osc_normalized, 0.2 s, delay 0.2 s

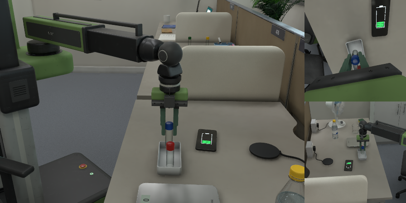R 128 -752 96, 0 0 -100, 70 -71 0, 25. Camera -510 -1401 569, 61 70 -38, 75 -66 -1

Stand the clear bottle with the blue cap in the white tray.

[0.000, 0.000, -0.071, 0.000, 0.000, 0.000, 0.65]
